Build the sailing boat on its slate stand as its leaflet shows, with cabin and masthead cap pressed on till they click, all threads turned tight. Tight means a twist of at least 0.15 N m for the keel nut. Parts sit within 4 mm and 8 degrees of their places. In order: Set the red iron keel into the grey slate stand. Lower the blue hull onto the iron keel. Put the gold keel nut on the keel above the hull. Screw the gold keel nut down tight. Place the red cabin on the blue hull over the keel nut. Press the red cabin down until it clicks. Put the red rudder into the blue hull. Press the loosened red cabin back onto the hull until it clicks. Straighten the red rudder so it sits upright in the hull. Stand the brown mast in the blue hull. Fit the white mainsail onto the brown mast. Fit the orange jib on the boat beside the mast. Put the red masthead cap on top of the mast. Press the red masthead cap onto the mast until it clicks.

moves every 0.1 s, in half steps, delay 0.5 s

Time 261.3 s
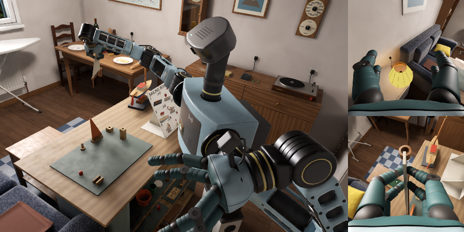C532 R412611577495570571600508499000t519493629i519507631m481508630r481494630e486600540 L506575311407533485483498599112t519566631i519434631m481434631r481566631e602620321

hold
hold
Rt500511495m500477486
hold
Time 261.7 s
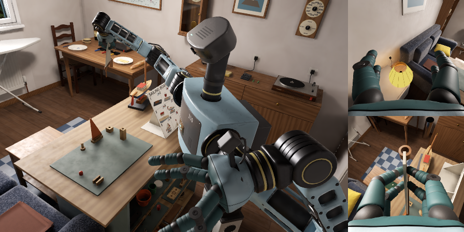C532 R423603591495571570600506502000t519493629i519507631m481508630r481494630e492601544 L507575311407533485483498599112t519566631i519434631m481434631r481566631e602620321

R503498499
hold
hold
R504496495
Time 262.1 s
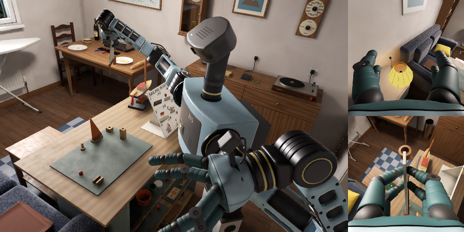C532 R425602593495570571600505503000t519492629i519507631m481508630r481493630e494601544 L507575311407533485483498599112t519566631i519434631m481434631r481566631e602620321

hold
hold
hold
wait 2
B499499500
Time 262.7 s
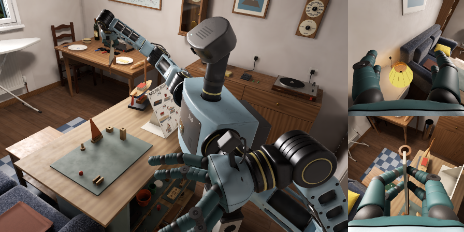C532 R425601592495570571600505503000t519492629i519507631m481508630r481493630e494601544 L507575311407533485483498599112t519566631i519434631m481434631r481566631e602620321

B498498500
B497497500
B496496500
B495495500
B494494500
B493493500
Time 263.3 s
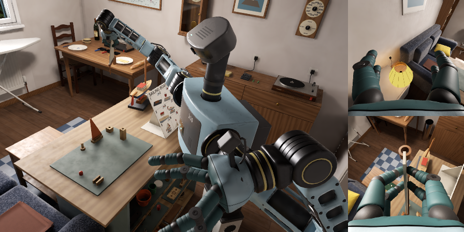C532 R425601592495570571600505503000t519492629i519507631m481508630r481493630e494601545 L507575311407533485483498599112t519566631i519434631m481434631r481566631e602620322

B493492500
Rt500511496i500477486 B493492501
B492493501
B492493500
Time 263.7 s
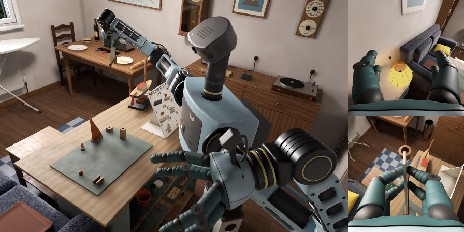C532 R427601595495570571600505503000t519492629i519507631m481508630r481493630e495601547 L508575314407533485483498599112t519566631i519434631m481434631r481566631e603620324

B493493500
B493493500
B493493500
B494494500
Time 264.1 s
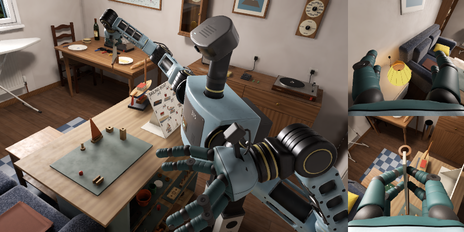C532 R428601598495570571600505503000t519492630i519507630m481508630r481493630e497601551 L510575318407533485483498599112t519566631i519434631m481434631r481566631e606620328

B495495500
B496496500
R501498496 B497497500
B498498500
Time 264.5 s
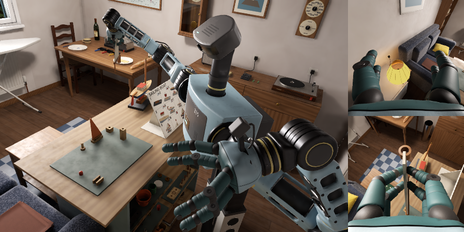C532 R431601602495570571600505503000t519492630i519507630m481508630r481493630e499601555 L513575321407533485483498599112t519566631i519434631m481434631r481566631e608620332

hold
B495495500
B486486500
B475474501
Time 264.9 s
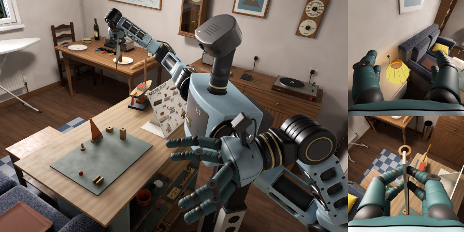C532 R432601605495570571600505503000t519492630i519507630m481508630r481493630e501601557 L514575324407533485483498599112t519566631i519434631m481434631r481566631e609620334

B466465501
B461461501
B461461500
B466466501
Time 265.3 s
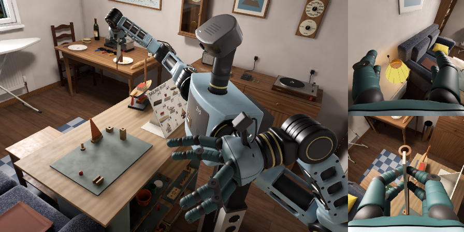C532 R433601605495570571600505503000t519492630i519507630m481508630r481493630e503601560 L514575324407533485483498599112t519566631i519434631m481434631r481566631e611620337

B475475501
B487487500
hold
hold
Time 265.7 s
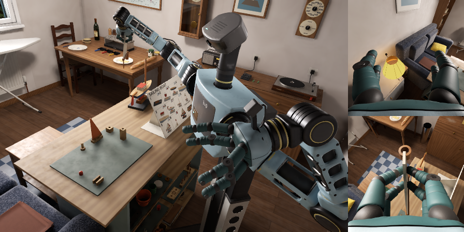C532 R444601625494570571600505503000t519492630i519507630m481508630r481493630e513601579 L526575344407532484483498599112t519566631i519434631m481434631r481566631e622620356

hold
Rm500476485r500519490
hold
hold
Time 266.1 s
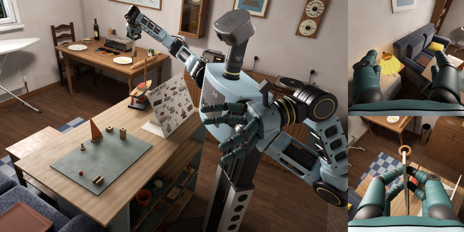C532 R450602636494571571600505503000t519492630i519507630m481508630r481493630e517601587 L533574356407532484483498598112t519566631i519434631m481434631r481566631e627620365

hold
hold
hold
hold
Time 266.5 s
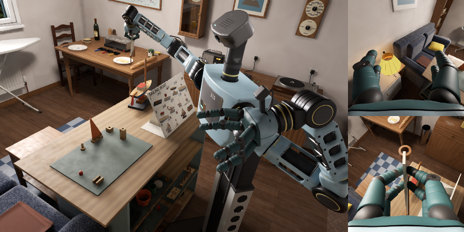C532 R448601633495570571600505503000t519492630i519507630m481508630r481493630e517601587 L531575353407533484483498598112t519566631i519434631m481434631r481566631e626620364

hold
hold
R505500504
R511502515500506500500
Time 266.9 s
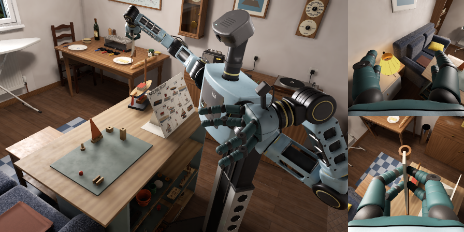C532 R449602635494570571600505503000t519492630i519507630m481508630r481493630e517601587 L532575354407533484483498598112t519566631i519434631m481434631r481566631e626620364

R521506529500514500500
R535510554500526500500
R547516573500536500500
R553518586500540500500
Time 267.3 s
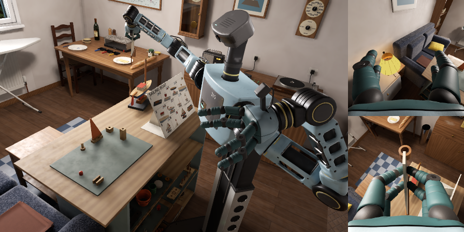C532 R449601634494570571600505503000t519492630i519507630m481508630r481493630e517601587 L531575354407533484483498598112t519566631i519434631m481434631r481566631e626620364

R553520586502540501500
R547516573502534501500
R535512554502526501500
R523504530502516501500
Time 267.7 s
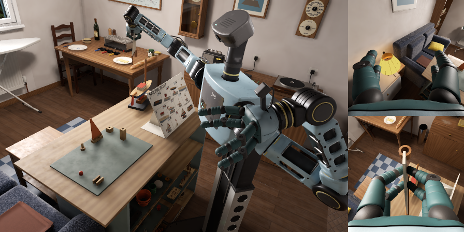C532 R452603640501570571600505494000t519492630i519507630m481508630r481493630e517601586 L531575354407533484483498598112t519566631i519434631m481434631r481566631e626620364

R512500513
hold
hold
hold
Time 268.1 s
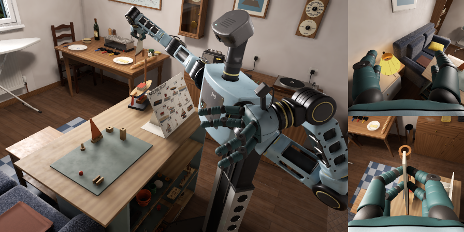C532 R460606654516571569596505473000t519492630i519507630m481508630r481493630e514599584 L531575354407533484483498598112t519566631i519434631m481434631r481566631e626620364

hold
hold
hold
hold
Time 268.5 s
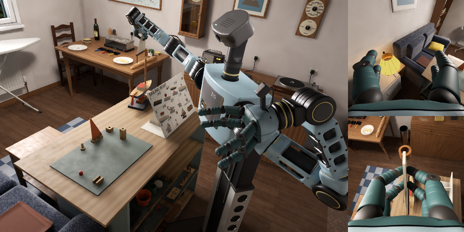C532 R462607657519570568595505468000t519492630i519507630m481508630r481493630e513599584 L531575354407533484483498598112t519566631i519434631m481434631r481566631e626620364

R501508496
R501518496
R501524498
R503522499
R503520499
R503516499
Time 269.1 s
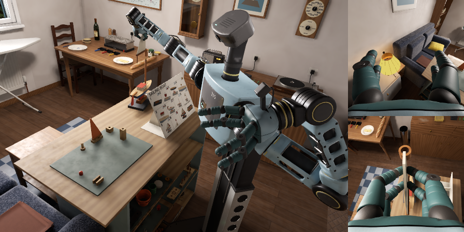C532 R462607657519570569595505468000t519492630i519507630m481508630r481493630e513599584 L531575354407533484483498598112t519566631i519434631m481434631r481566631e626620364

R503512499
hold
hold
hold
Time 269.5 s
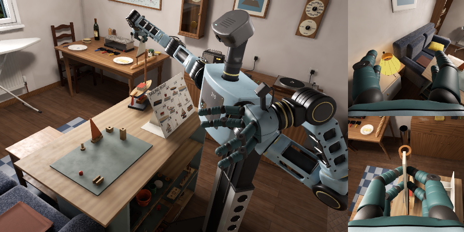C532 R462611657519570569595505468000t519492630i519507630m481508630r481493630e514601585 L531575354407533484483498598112t519566631i519434631m481434631r481566631e626620364

hold
R503514497
R503532497
R504552500498500499500
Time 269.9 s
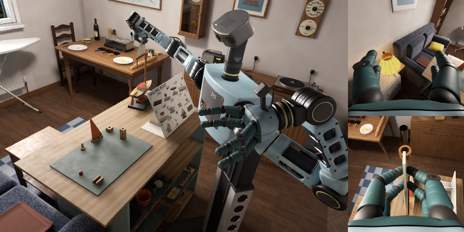C532 R462613657519570569595505468000t519492630i519507630m481508630r481493630e515601586 L531575354407533484483498598112t519566631i519434631m481434631r481566631e626620364

R504566500
R504572500
R505574498
R505574498
R505576498
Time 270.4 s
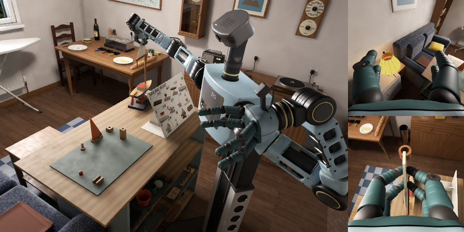C532 R462617657519570569595505468000t519492630i519507630m481508630r481493630e517603587 L531575354407533484483498598112t519566631i519434631m481434631r481566631e626620364

R505576498
R505576498
R503574499
R503570499
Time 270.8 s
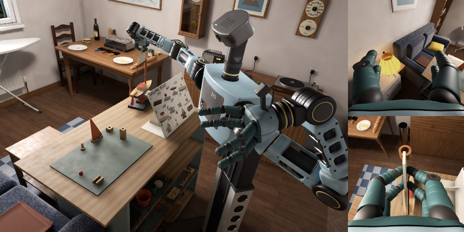C532 R463629657519570569595505468000t519492630i519507630m481508630r481493630e521605588 L531575354407533484483498598112t519566631i519434631m481434631r481566631e626620364

R503558499
R503544497
R503530497499500502500
R503522499
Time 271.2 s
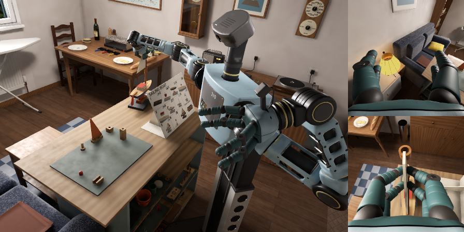C532 R463642657519570568595505468000t519492630i519507630m481508630r481493630e523607589 L531575354407533484483498598112t519566631i519434631m481434631r481566631e626620364

R503522499
R501526498
R501530498
R501530498
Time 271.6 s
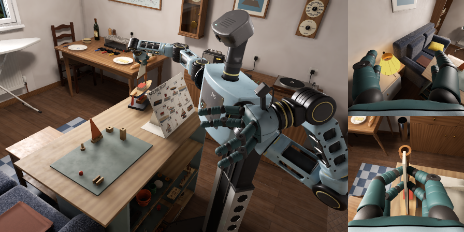C532 R463651657519570568595505468000t519492630i519507630m481508630r481493630e523608589 L531575354407533484483498598112t519566631i519434631m481434631r481566631e626620364

R503522499
hold
Rm500475484r500518491
hold
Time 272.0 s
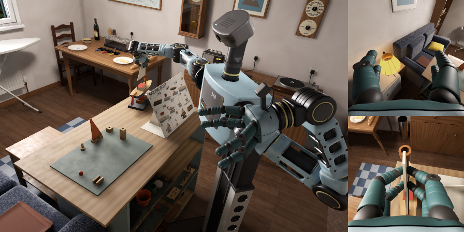C532 R463655657519571568595505468000t519492630i519507630m481508630r481493630e523608589 L531575354407533484483498598112t519566631i519434631m481434631r481566631e626620364

hold
R501502498
R501510498
R501514498
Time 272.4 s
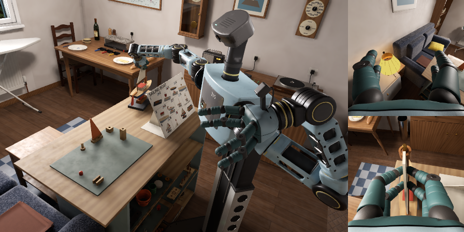C532 R463658657519571568595505468000t519492630i519507630m481507630r481493630e522608589 L531575354407533484483498598112t519566631i519434631m481434631r481566631e626620364

R503516499
R501516496
R501518496503500499500
R500516494
R498512493505500498500
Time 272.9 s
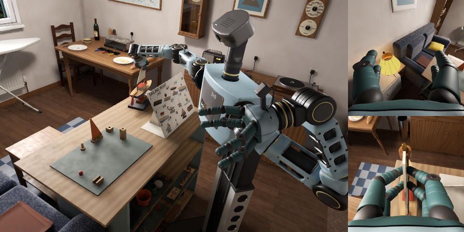C532 R463660657519571568595505468000t519492630i519507630m481507630r481493630e522609589 L531575354407533484483498598112t519566631i519434631m481434631r481566631e626620364

R498506493
hold
hold
hold
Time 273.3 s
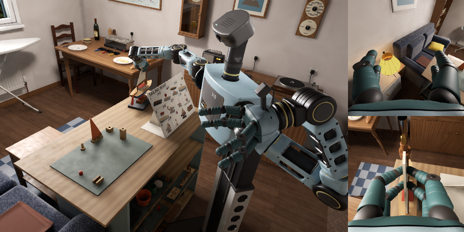C532 R463663657519570569595505468000t519492630i519507630m481507630r481493630e521609589 L532575354407533484483498598112t519566631i519434631m481434631r481566631e626620364

hold
hold
hold
hold
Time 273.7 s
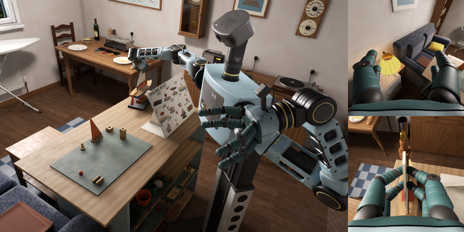C532 R463663656520568570595505468000t519492630i519507630m481507630r481493630e521609588 L532575353407533484483498598112t519566631i519434631m481434631r481566631e626620364

hold
R502502501500500500500t500509496i500481489m500480488r500515492
Rt500503499i500493497m500492497r500506498
Rt500499500i500501500m500501500r500499500
Rt500497500i500503500m500503500r500497500
Rt500495500i500505500m500505500r500495500
hold
Rt500498500i500504500r500497500
Rt500499500i500503500m500502500r500498500
Rt500495500i500506500m500506500r500494500
R500488489t500492500i500509500m500509500r500491500
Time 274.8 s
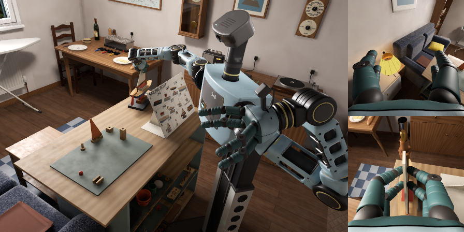C532 R463664656520568570595505468005t519489630i519510631m481511630r481490631e521609588 L531575354407533484483498598112t519566631i519434631m481434631r481566631e626620364

R495478479
R492464465
R489454455
R491454456
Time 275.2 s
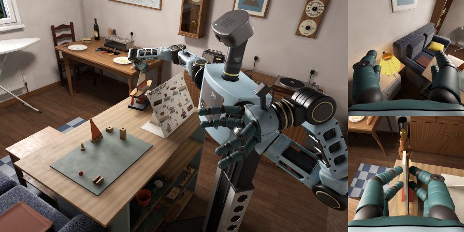C532 R463664656520568570595505468013t519485630i519515631m481514631r481486631e521609588 L531575354407533484483498598112t519566631i519434631m481434631r481566631e626620364

R493460463
R497472475
hold
R500494496
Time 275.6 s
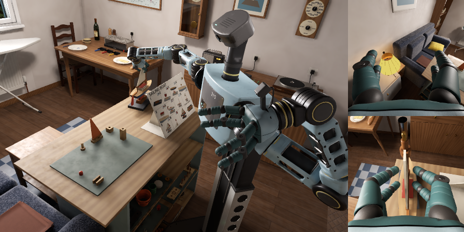C532 R462659651520569570595505469027t519479630i519522631m481522631r481478631e522609589 L531575354407533484483498598112t519566631i519434631m481434631r481566631e626620364

hold
hold
hold
hold
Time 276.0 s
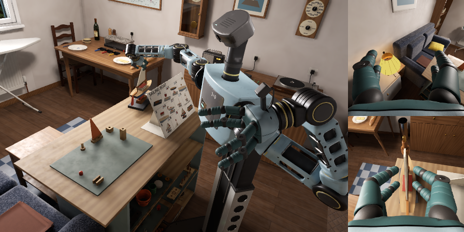C532 R460654646520568570595505468027t519479630i519522631m481522631r481478631e523608589 L531575354407533484483498598112t519566631i519434631m481434631r481566631e626620364

R495504479495500502500t500495500i500504500m500504500r500496500 L489494507t500495500i500505500m500505500r500495500
R484510458486502503500 L471492515501502498500t500488500i500512500m500512500r500488500
R470518427476502508500 L442502529500504496500t500488500i500512500m500512500r500488500
R458524401469504510500 L414520542500506496500t500489500i500511500m500511500r500489500
R450530383463504514500 L393538551500508494500t500489500i500511500m500511500r500489500
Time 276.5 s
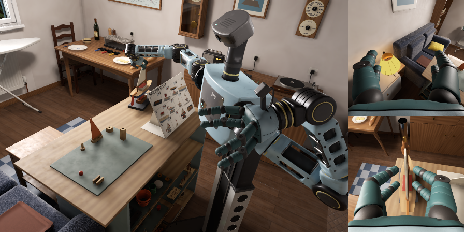C532 R460654647520568570595505468027t519479630i519522631m481522631r481478631e523608589 L531575354407533484483498598112t519566631i519434631m481434631r481566631e626620364

R449534374459506512500 L384550559500510494500t500489500i500511500m500511500r500489500
R448534371456506513500 L384558563500510494500t500489500i500511500m500511500r500489500
R449536370456506513500 L387562566500510494500t500489500i500511500m500511500r500489500
R449536370458506516500 L390566570500510494500t500489500i500511500m500511500r500489500
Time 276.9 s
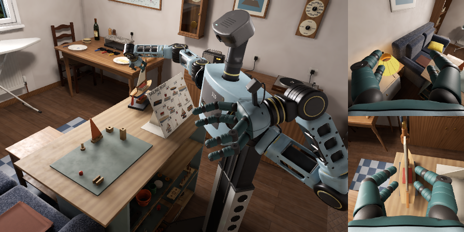C532 R456657637518576562594505467036t519474630i519526631m481526631r481474631e521608589 L524575358407534486484498599090t519553631i519446631m481446631r481554631e623615360

R449536370458506516500 L392568570500510494500t500489500i500511500m500511500r500489500
R449538370457506518500 L393572573500510494500t500495500i500510500m500510500r500490500
R448540371458506516500 L397572574500510494500t500496500i500505500m500505500r500495500
R448540371457506518500 L399574575500510494500t500496499i500504499m500504499r500496499
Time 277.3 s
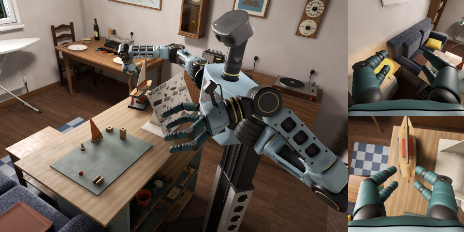C532 R447663616514589543593504463036t519474630i519526631m481526631r481474631e516608586 L504584368408539490489499599064t519539631i519459631m481459631r481541631e614607353

R448540371457506518500 L401576576500510494500t500489498i500513497m500513497r500487497
R450542372459506519500 L403578577500510494500t500500499i500501500m500501500r500499500e365512494
R450544372459506517500 L406580578500510494500t500503500e366518503
R450546372461506519500 L409580581500510494500t500505501e368520514
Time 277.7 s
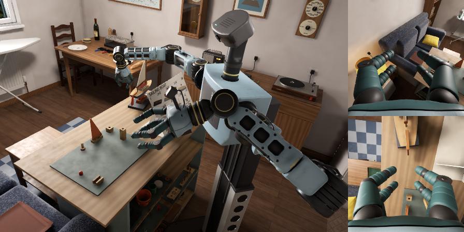C532 R439669594506597521591503459036t519474630i519526631m481526631r481474631e512609584 L486595379410543495494499600044t519529631i519470632m481470632r481530632e595603344

R450546372461506519500e469518475 L411580582498510493500i500498500m500498500
R449550374461506519500e468520473 L411582582498510493500r500501500
R449552374463506518500 L413584583498512493500
R451556381466506517500 L417586584498512493500
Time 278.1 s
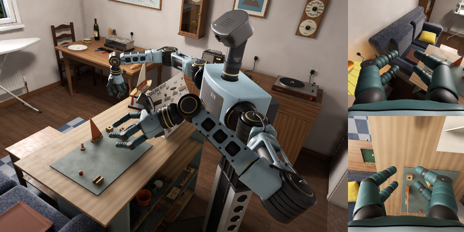C532 R430677573497600499590502456036t519474630i519526631m481526631r481474631e507612581 L469608392411546500500499600036t519526630i519474631m481474631r481526631e573605342

R456558389468504516500 L421586585498510493500
R465554412475504514500 L424586589498510493500
R475548437483504511500 L426588589498510493500
R486532463 L429590591498512493500
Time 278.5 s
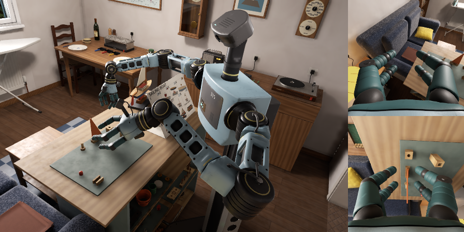C532 R421685552487597478588501453036t519474630i519526631m481526631r481474631e502615577 L454621405414550505506499600040t519528631i519472631m481472631r481528631e552610347

L431590592498512493500
R500504494499500502500 L435590593498510493500
L439590594498510493500
L442592596497510492500e440526597
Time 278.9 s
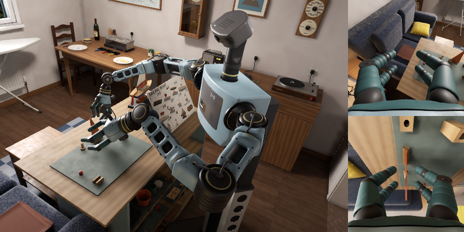C532 R414694536480591465587500451036t519474630i519526631m481526631r481474631e497620571 L441636419417554510511500599040t519528631i519472631m481472631r481528631e536616356

L446592597497512492500
L452592598497512492500
L458588593498510493500
L470574579498508495500
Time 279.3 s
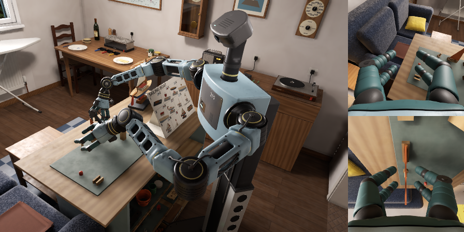C532 R413696534479591463587500450036t519474630i519526631m481526631r481474631e496622570 L429651435420558514517500599040t519528631i519472631m481472631r481528631e524622369

L482554559499506497500
L492532533499504497500
R505496498 L499516515
hold
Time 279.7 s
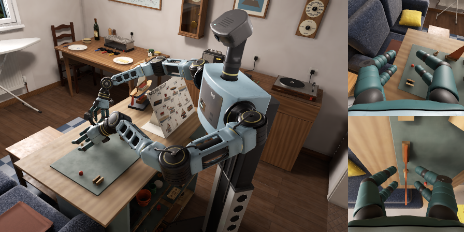C532 R413696534479591463587500450036t519474630i519526631m481526631r481474631e496621569 L420666451424563518523500597040t519528631i519472631m481472631r481528631e516626386

hold
hold
hold
hold
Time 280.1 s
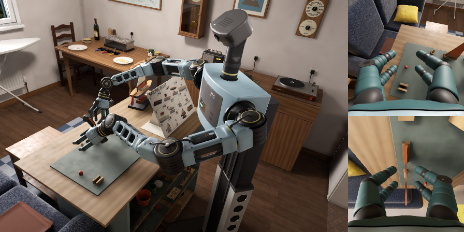C532 R413696534479591463587500450036t519474630i519526631m481526631r481474631e496621569 L417673459426564520526500597040t519528631i519472631m481472631r481528631e514628395

hold
L506496496
hold
hold
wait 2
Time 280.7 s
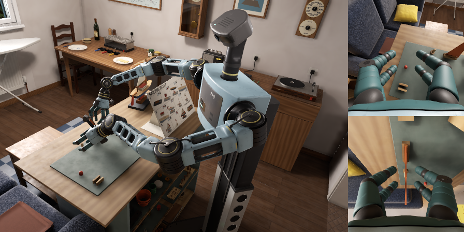C532 R413696534479591463587500450036t519474630i519526631m481526631r481474631e496621570 L417674460426564520526500597040t519528631i519472631m481472631r481528631e514628396

R500510494
R498522489t500505500i500494500m500495500r500505500
R494536483t500501500i500498500m500499500r500502500
R492540482t500505499i500490498m500490498r500510498
R493540480t500504500i500495500m500496500r500504500
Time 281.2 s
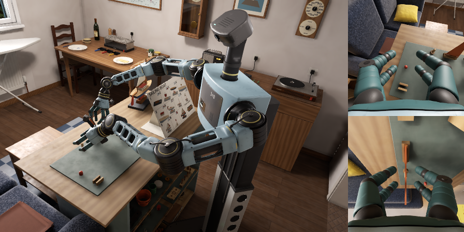C532 R413696534479591463587500450036t519474630i519526631m481526631r481474631e496621569 L418673459426564520526500597040t519528631i519472631m481472631r481528631e514628395

R494536483t500503501r500503501
R495532485t500503501i500497501m500498501r500502501
R499528487t500504501m500497501r500503501
R500518489t500503499i500495499m500496499r500505499
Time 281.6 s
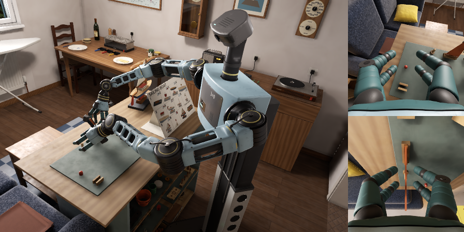C532 R412701532479591463587500450029t519477630i519522631m481523630r481478630e494624566 L418673459426564520526500597040t519528631i519472631m481472631r481528631e514628395

Rt500510497i500485495m500486495r500515495
Rt500501500i500501500m500499500r500501500
Rt500502501i500498501m500499501r500502501
Rt500502501i500500502m500500502r500500502
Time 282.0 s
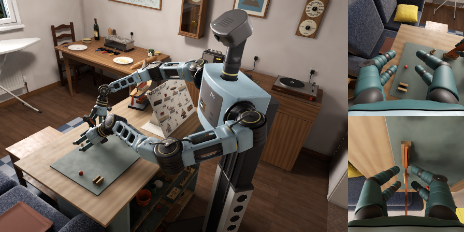C532 R410707530479591463587500451019t519481631i519517631m481518631r481482631e492627562 L418673459426564520526500597040t519528631i519472631m481472631r481528631e514628395

hold
Rt500504501i500496501m500497501r500504501
Rt500504500i500496500m500496500r500504500
Rt500505500i500495500m500496500r500505500
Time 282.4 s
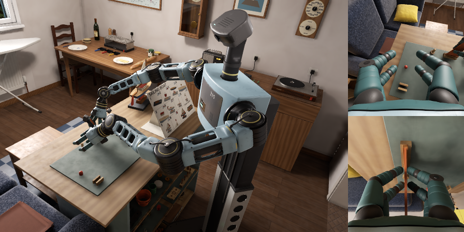C532 R410708529479591463587500450010t519486631i519512630m481513630r481488630e492628561 L418673459426564520526500597040t519528631i519472631m481472631r481528631e514628395

Rt500501500i500500499m500495500r500501500
Rt500504498i500493497m500495498r500506497
Rt500510495i500484492m500486493r500515492
Rt500515492i500476487m500479488r500523487
